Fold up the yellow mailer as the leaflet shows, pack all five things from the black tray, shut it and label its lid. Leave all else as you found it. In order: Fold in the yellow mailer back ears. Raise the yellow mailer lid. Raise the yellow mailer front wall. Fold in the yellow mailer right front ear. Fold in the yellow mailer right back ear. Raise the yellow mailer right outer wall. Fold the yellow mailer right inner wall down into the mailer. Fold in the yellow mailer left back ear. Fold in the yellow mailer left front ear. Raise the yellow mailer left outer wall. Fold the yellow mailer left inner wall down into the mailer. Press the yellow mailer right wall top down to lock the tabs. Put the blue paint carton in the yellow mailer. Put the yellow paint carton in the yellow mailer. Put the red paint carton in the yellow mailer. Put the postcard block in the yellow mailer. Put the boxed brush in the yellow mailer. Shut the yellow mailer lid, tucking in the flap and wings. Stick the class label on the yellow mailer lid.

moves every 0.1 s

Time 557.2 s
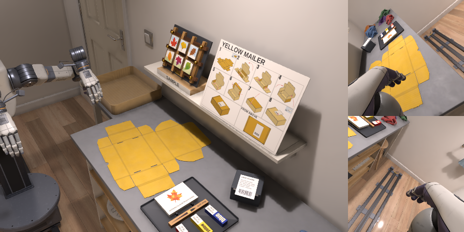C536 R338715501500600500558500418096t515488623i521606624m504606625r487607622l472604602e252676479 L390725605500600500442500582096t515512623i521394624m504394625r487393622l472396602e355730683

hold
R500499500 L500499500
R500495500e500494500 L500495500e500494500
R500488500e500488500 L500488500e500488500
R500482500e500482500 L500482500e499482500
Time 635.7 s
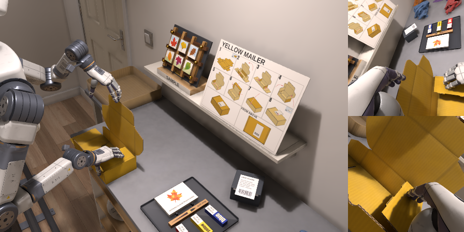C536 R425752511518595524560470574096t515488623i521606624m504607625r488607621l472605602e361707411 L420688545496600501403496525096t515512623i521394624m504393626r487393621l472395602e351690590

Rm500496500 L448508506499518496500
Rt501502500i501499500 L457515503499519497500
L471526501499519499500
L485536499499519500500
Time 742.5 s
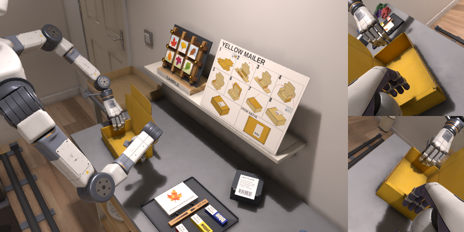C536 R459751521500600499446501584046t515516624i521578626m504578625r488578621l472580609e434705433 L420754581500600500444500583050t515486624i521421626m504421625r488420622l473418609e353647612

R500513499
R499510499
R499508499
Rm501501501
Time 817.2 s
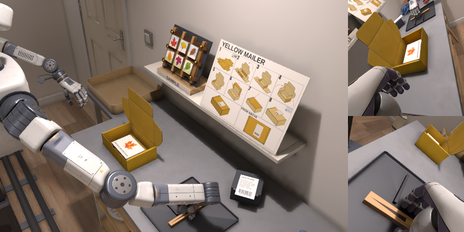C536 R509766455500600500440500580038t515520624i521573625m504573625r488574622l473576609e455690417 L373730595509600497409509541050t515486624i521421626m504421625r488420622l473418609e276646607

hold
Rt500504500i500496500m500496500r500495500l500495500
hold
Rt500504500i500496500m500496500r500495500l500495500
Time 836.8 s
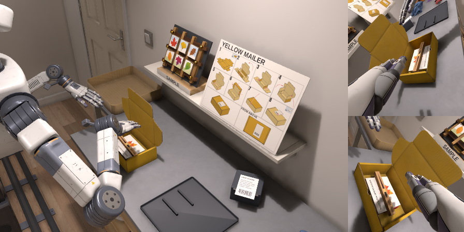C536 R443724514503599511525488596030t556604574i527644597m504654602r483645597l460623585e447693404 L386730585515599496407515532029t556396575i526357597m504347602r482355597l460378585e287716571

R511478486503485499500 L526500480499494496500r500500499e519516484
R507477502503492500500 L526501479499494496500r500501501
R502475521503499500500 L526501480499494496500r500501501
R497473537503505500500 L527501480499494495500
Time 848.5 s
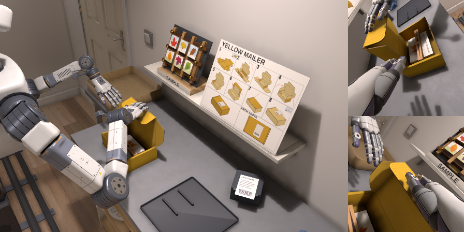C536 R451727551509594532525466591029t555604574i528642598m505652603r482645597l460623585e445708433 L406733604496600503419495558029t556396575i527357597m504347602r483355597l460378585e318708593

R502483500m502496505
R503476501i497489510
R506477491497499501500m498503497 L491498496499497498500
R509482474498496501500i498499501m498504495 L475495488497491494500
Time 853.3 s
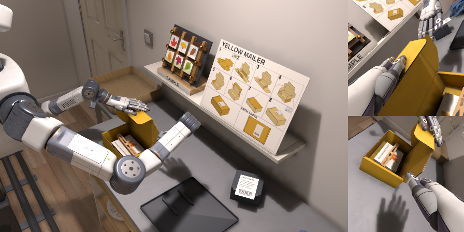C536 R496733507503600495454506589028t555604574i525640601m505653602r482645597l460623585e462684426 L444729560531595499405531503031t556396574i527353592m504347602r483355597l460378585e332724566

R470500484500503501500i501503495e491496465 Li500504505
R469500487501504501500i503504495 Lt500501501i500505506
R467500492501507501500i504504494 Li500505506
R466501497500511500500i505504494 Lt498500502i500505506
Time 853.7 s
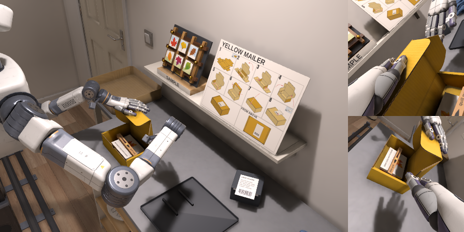C536 R483733503502600495462505592028t555604574i523641600m505653602r482645597l460623585e459682413 L444729560531595499405531503030t558397574i527356595m504347602r483355597l460378585e332724566

R466501503500513500500i506504494 Lt497500502
R466501508500515500500i506504493
R467500513501516501500i506504493 Lt496499501i500504505
R468500515501517501500i505504492
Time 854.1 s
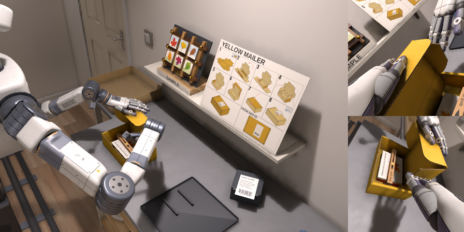C536 R470733506501600495483505598029t555604574i528642599m504653602r482645597l460623585e456682407 L444729560531595499405531503030t557397574i527356596m504347602r483355597l460378585e332724566

R470500519500517500500
R473500522500517500500i501501496 Lt496499501
R480501525500516500500i498500501
R487501527500515500500i497498504m502503497
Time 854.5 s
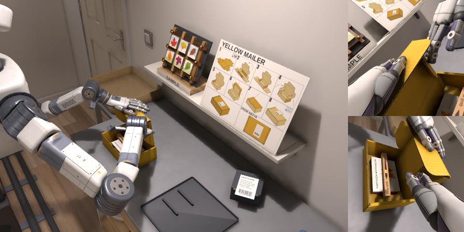C536 R460733514500600495506505600029t555604574i529645594m503651605r482645597l460623585e455686410 L444729560531595499405531503029t555396574i526356597m504347602r483355597l460378585e332724566

R491501528500514500500i497498504 Li501504504
R493501527500512500500i498499502m502504495
R497500519500507500500r500501500
R501499507500502500500m501504496 Lt499501502
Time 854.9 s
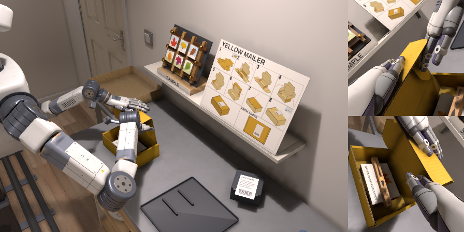C536 R457734522498600495520505598029t555604574i527643597m505652603r483644599l460623585e454693418 L444729561531595498405531502027t553394573i524357598m504347602r483355597l460378585e332724566

R507498488500493500500r500502498 Li504503503
R512498473500485500500m500503496r500499501 Lt501502503
R519499465500481499500r500501499 Lt501502502
R525500466500481500500r500500499 Li503503503
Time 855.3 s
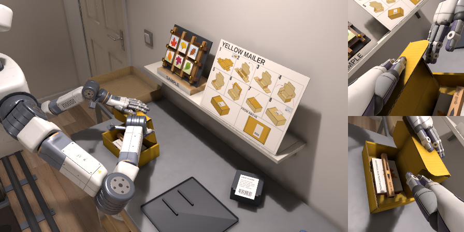C536 R462733512500600495501505600030t555604574i527643597m505655600r483643600l460623585e455687410 L444729561531595498405531502028t555396575i527358598m504347602r483355597l460378585e332724566

R532501471500481500500m499501498r500500499 Lt500501501i503501502
R537500477500481500500m499500501r500501498
R541500482500481500500m499498502 Lt501501501i502501501
R541501486499482500500m500498503 Li501501501
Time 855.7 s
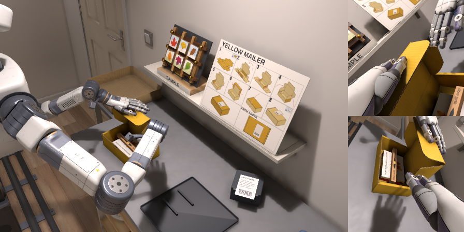C536 R476733503501600495475505597030t555604574i527643597m504654601r483644598l460623585e456681406 L444729561531595499405531502030t556397575i528357598m504347602r483355597l460378585e332724566

R529501492500488500500m500498502
Lt501500500i500501501
hold
Lt499500500
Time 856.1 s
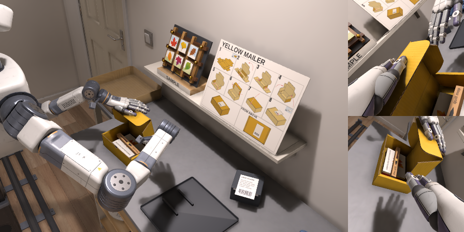C536 R481733502502600496468505595030t555604574i527643597m505653602r483645597l460623585e457681408 L444730561531595499405531502029t557397574i528357597m504347602r483355597l460378585e332724566

Lt498500501
Rt503498501i500498502 Li500501502
Rt519481511i498491510m500494506r500498502
Rt521453530i496479519m500483515r502489511l502497504 Lt498499501i500502502
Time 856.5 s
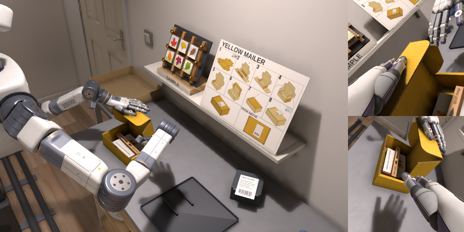C536 R481733502502600496468505595035t567594581i526638603m505650606r483643599l460623585e457681408 L444729561531595499405531503030t556396575i527355595m504347602r483355597l460378585e332724566

Rt500425543i495471522m499467520r503481516l506491510 Li500502502
Rt456410540i496472517m499467516r504468520l510485514 Li500503503
R501501500t445429521i498482509m500471508l509485512 Lt500500501
Rr502484507 Lt499500500i500502502
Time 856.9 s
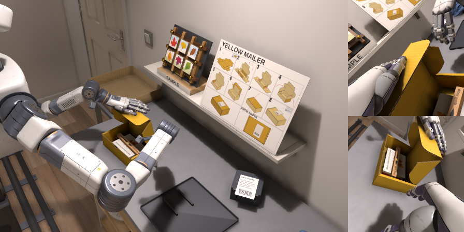C536 R481733501502600495468505595094t530499626i521606624m504610625r487611620l470607600e457681408 L444729560531595499405531503029t556396575i527357598m504347602r483355597l460378585e332724566

Rt482481497r501493502l502496503 Lt500500501i500501500
Rt492492498l502498502 Lt498499500
Rt493497499 Lt500500501
Rt495511501i500488501m500488500r500488500l501491505 L499498500501498502500t499500500i500500499
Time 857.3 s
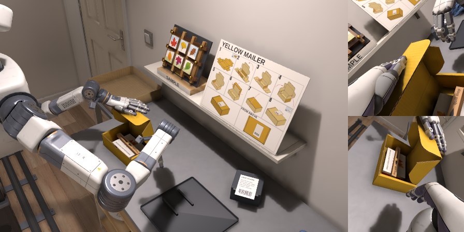C536 R481733501502600495468505595096t517488623i521604625m504606625r488606621l472604603e457681408 L444729560531595499405531503029t557396574i527358599m504347602r483355597l460378585e332724566

Rr500487500 L496488499501496502500t498500501i500500498
Rt499514501i500488500m500488500r500488500l500492504 L494477498500494502500i500499497
Rt500511500i500491499m500488500r500488500l500490504 L493471497500493501500i500497495e510498502
R498491503500503500500t500511500i500490500m500488500r500488500l500489503 L485473505500497501500i501496494e500491521
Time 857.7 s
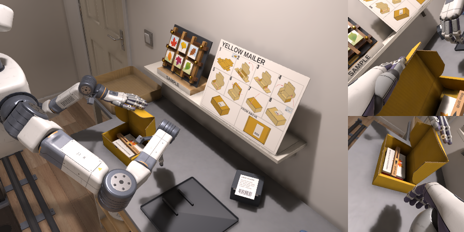C536 R481733501502600495469505595067t515505625i521587625m504588625r488589621l472591609e457681408 L442720560529596501405529495028t554396575i526359600m504347602r483355597l460378585e335724565

R495477508501507500500t500501500i500499500m500499500r500494500l500493501 L472481520501504502500t501500499i500497496e480486537
R492465514502511500500t500506500i500497500m500499500r500496500l500495500 L461487535500509503500
R489461516502512500500t500503500i500497500m500496500r500498500 L455490540500511504500i500497497
R489461517502513501500t500503500m500495500 L455491539500511503500
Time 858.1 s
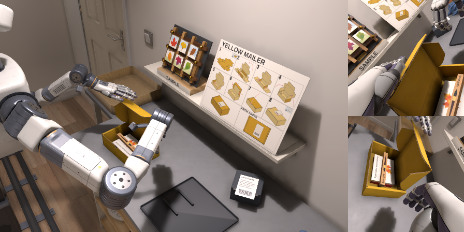C536 R478720507501600497483503598057t515511625i521582626m504584625r488583621l472584609e458678408 L426715573526597499404526507029t555396574i526357598m504347602r483355597l460378585e324718580

R491462516502513501500i500499500m499500500 L456490538500512503500i501497496
R491465519501512501500t500505500i500497500m500499500 L457492536500511503500
R490468523500512500500t500502500i500499500 L456494535500510504500i500501500e457475520
R489473529499512500500t500503500i500498500 L456503527500508504500i500501501e456481509
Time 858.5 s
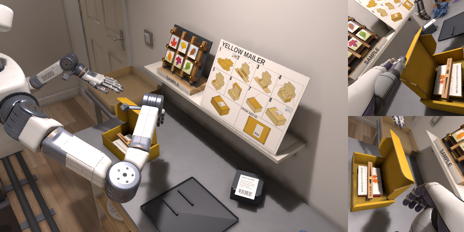C536 R474706515500600498500502600053t515513625i521580626m504582625r488582621l472584609e461676412 L409712586521598496405522521029t555396574i527356596m504347602r483355597l460378585e306708591

R489476533498512500500t500499500i500501500m500499500 L455515516500506503500
R489478536497511501500 L455527505500503503500
R489479536496511501500 L456534498
R489481537496511500500 L459537492500500502500
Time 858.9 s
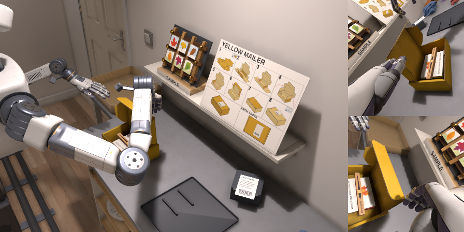C536 R470698529498600494515506599053t515513625i521581626m504582625r488582621l472584609e466676428 L391723588518598496405519524029t555396574i527356597m504347602r483355597l460378585e286703588

R488485537496510500500e509493548 L464538487500499502500e459498469
R487491538495509501500 L474538479500498501500
R486498538494509502500 L486539469500496500500
R485504539493508502500 L495539461500495500500
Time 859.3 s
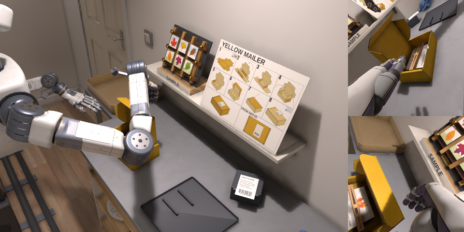C536 R465695543496599487528513595053t515513625i521581626m504582625r488582621l472584609e468674447 L382738579518598496404518521029t555396574i527356597m504347602r483355597l460378585e273704575

R484509539493507502500 L501539457500495499500
R484511540492506502500 L503539455500495499500
R483512539492506503500 L503538455500495499500e499521446
R483512539492506503500 L503538456500495499500
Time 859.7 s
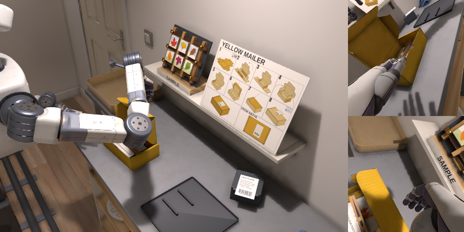C536 R458699559490597477535525590053t515513625i521581626m504582625r488582621l472584609e465673468 L383753562519598497403519514029t555396574i527356597m504347602r483355597l460378585e271712556

R483512538493506502500 L503538455500495498500
R487509530494505501500 L502530464500496499500
R493505516 L501516480
hold
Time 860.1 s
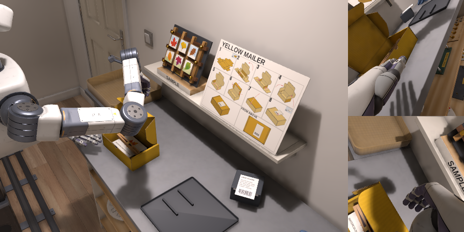C536 R454702568487595470539532586053t515513625i521581626m504582625r488582621l472584609e460671482 L384763550520598498403520509029t555396574i527356597m504347602r483355597l460378585e271716539

hold
hold
hold
hold
L499500501
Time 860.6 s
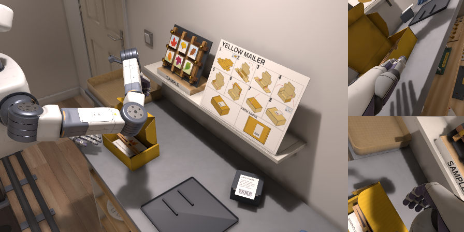C536 R454702568487595471539532586053t515513625i521581626m504582625r488582621l472584609e460672482 L384763550520598498403520510029t555396574i527356597m504347602r483355597l460378585e271716539

R500499500
L499500500
hold
hold
hold
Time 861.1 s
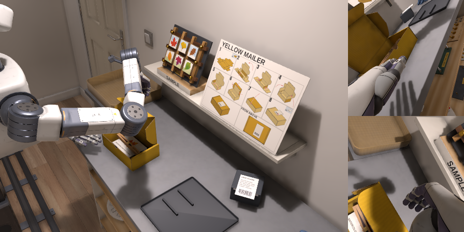C536 R454702568487595471539532586053t515513625i521581626m504582625r488582621l472584609e460671482 L384763550520598498403520510029t555396574i527356597m504347602r483355597l460378585e271716539

R497511496502500500500 L509507491498499499500
R494521491503500499500 L517515481497498499500
R494528488 L523520475496498498500
R495526489 L523520474496498498500
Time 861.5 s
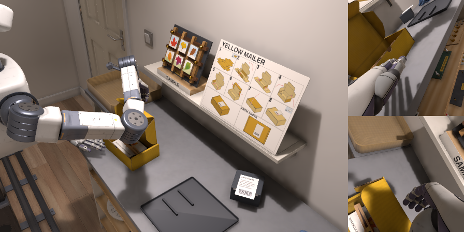C536 R452709565488596474540529587054t515513625i521581626m504582625r488582621l472584609e460676478 L390769543522597495403522507029t555396574i527356597m504347602r483355597l460378585e276719534

R496524492501500500500e501511488 L523520475496499499500e521511479
R496523494 L522518478496499499500e522510481
R498523494 L519513489497499499500e519509490
R498522494t499500499 L516506501
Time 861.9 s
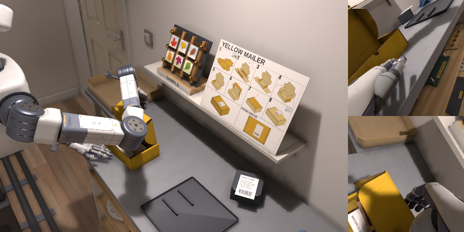C536 R450718563488596474540528587054t516512625i521581626m504582625r488582621l472584609e460681474 L398775536523597491403524504029t555396574i527356597m504347602r483355597l460378585e284723528

R500515496 L510501505
R500507499t498501499
Rt498501500 L500500501
Lr498499499
Ri501500500
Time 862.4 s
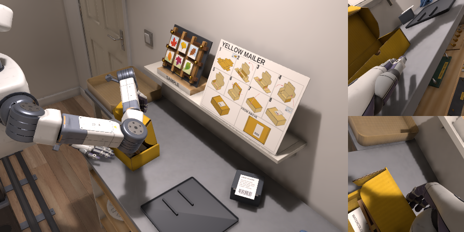C536 R450721562488596474540528587055t515511624i521581626m504582625r488582621l472584609e460683473 L400775537524597491403524504029t555396574i527356597m504347602r483355598l460378585e286724528

R497503497503500497500t498502501 Lr498499498
R490506491508500491500 Lr498500499
R484510485512500486500t498503500 L501500501r498499498
R482512483513500485500 Lr497500499
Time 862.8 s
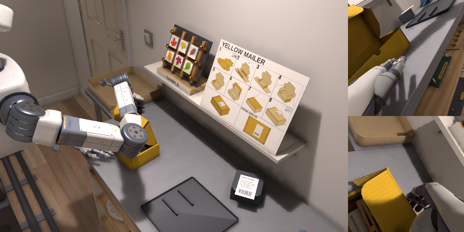C536 R447722560498598483542517589055t514511625i521582626m504582625r488582621l472584609e460686467 L400775537524597491403524504029t555396574i527356597m504347602r483355597l460378585e286724529

R482513483513500485500t500502500r500496500l501497500
R483515485514500485500t501504500i500496500m500498500r500494500l501495500 Lr497500500
R484517485514499485500t501505500i500494500 Lr497501501
R483521485513499485500 L501500501
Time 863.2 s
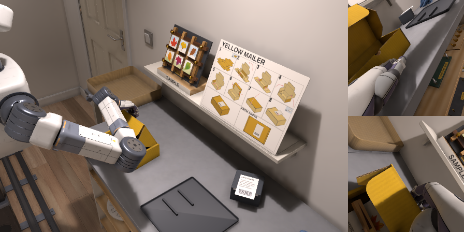C536 R442726555519598502544489589057t514514624i520589625m504583625r488577621l473579609e459692457 L400775537524597491403524504029t555396574i527356597m504347602r483356598l460378585e286724529

R481525484512499485500t501505499i501488500 L502501501
R481530484511499486500t501505499m501494499e486522479
R481536484510499487500t501506499i502483500r500499500e484522480 L502501502r496500500l500499500
R483539485509499488500t500507500i502481501m501490499r501498500 Ll499499500
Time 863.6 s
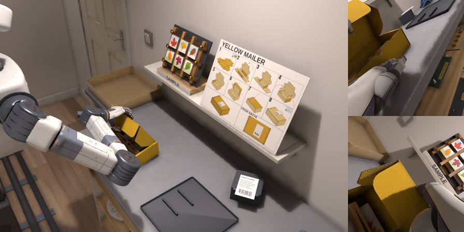C536 R438729552541588523539460583059t516517624i518594624m503587625r487581622l473579609e454700449 L400775537524597491403525505029t555396574i527356597m504347602r484357599l462378586e286724529

R485542486504498490500 Ll498499499
R503502502499500501500r501498500e501499501 L502501502500500500500r495499499
R506502505497500503500r501498500e503497503 Ll497498497
Lr495498498
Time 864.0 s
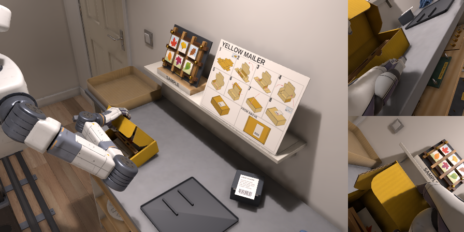C536 R438728552544585530539452578057t517515624i520590624m503584625r488580622l473579609e453702447 L399776537525596491403525505029t555396574i527356597m504347602r483357600l461379588e285724529

R500506500498499497500i501488501m501495500r500498500 Lr495497497l499498498
Lr494496496l498498497
Lr494496495l498498497
L502499502r495497496
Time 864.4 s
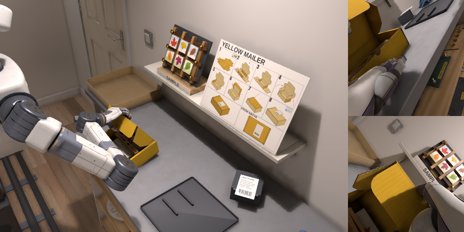C536 R438728552545584530538451578057t517514624i520589625m504584626r488579622l473579609e452702447 L399776537524597491403525505029t555396574i527356597m504347602r482357600l460378586e286724529

R501507501t499506499i500492500m500497499r500499500 Ll499498497
R503508502496499501500t500501500i500498500m500499500r500499500 L502499502499499500500r495495494l498498496
R505509504495499503500t500499500i500502500m500502500r500502500l500502500
R507509506494499505500t500496500i500503500m500504500r500504500l500504500 L502498502499499501500r495495493
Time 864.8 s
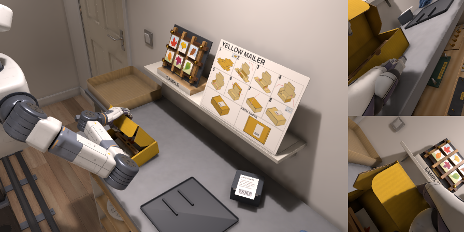C536 R439728553543586528539454580060t517513624i519592624m504585626r488579622l473579609e453701448 L399776537524597491403525505029t555396574i527356597m504347602r482356599l460377584e285724529

R508509507494499505500t500491500i501505501m500506500r500508500l500508500 L502498501499498501500
R508509507494499504500t498486500i502503502m500510500r500515500l500512498 L501498501r495495493l499500500
R507509507494499504500t498486500i502502502m500507500r500512500l500510498
R507509506494499504500t497490499i503499502 L500499501499499500500r496496493l501501502
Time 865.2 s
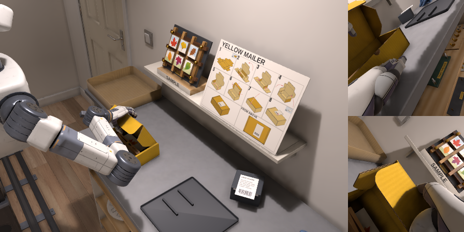C536 R442730555537590523542462583085t516498624i520604624m504594626r488593622l473592608e454699451 L399775537523597490403523504029t555396574i527356597m504347602r481354597l459377583e286724528

R507507506494499505500i503495502l500504499 L498498501r496496494
R508498507492500507500t500508501i501492502m500499499r500497500l500499500 L491496500r497498496
R507487506490500509500t501515502i500490502m500498500e511482515 L483493502501501500500r498499498
R506476506491499508500t501516502 L478488513502502501500r502502502
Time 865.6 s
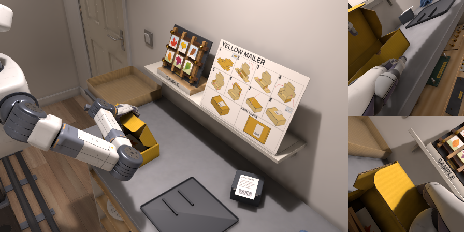C536 R444729557528595514545474585084t516498624i521600625m504594625r488592622l473591609e457695454 L396774537523597490403524504029t555396574i527356597m504347602r478352592l460377585e282722529

R503468504494499506500t500511501 L476483525503503501500r504502504
R499462500t500507500i500494501m500498500r500498500l499502499 L475480532504504501500r504502504
R496459497t499492499i500498500m500501500r500503500l499506498 L475480532504504502500r502502503
R495457495l499506498e509481509 L476480532504504502500e479482533
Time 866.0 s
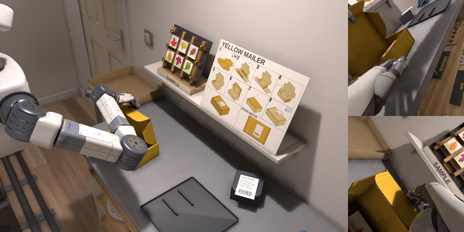C536 R444715557522597509546481587070t516508625i521593626m504592626r488591622l473589609e460689459 L386766548521598494403522510029t555396574i527356597m504347602r482354596l460377585e273717541

R500461492499499501500l499506498 L479479535503505502500r500501501e481480538
R515474484498495503500 L487478542502508501500e489479553
R530486475498491505500 L494475549501510501500
R538494470498489506500 L499474552501512502500
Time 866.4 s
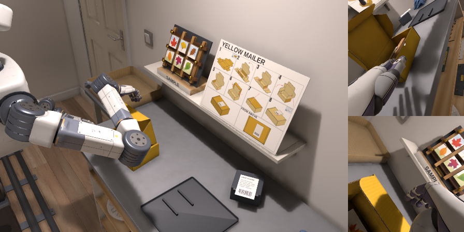C536 R449703552519598508541485590079t515500624i521594626m504594626r488594622l472595607e465681452 L380757564519598495404520520029t555396574i527356597m504347602r482355597l460377585e268708561

R539494469498489506500 L500474552501512502500
R539494469498489507500 L501475552500512502500e512474552
R538494469498489506500 L504476551500512501500e517481542
R535497470498490506500 L512479548501513500500e525491534
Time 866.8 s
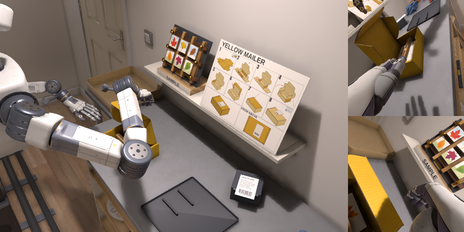C536 R463701539509599508528490596079t515500624i521594626m504594626r488594622l472595607e467675433 L381747585516598493408517536029t555396574i527356597m504347602r482355597l460377585e273698582

R533503469499490505500 L520482547503513499500e535499530
R528512469502491503500 L529485544504514499500e544506526
R523522467505491501500 L535487542504514498500
R517528467507492500500 L539488540504513497500
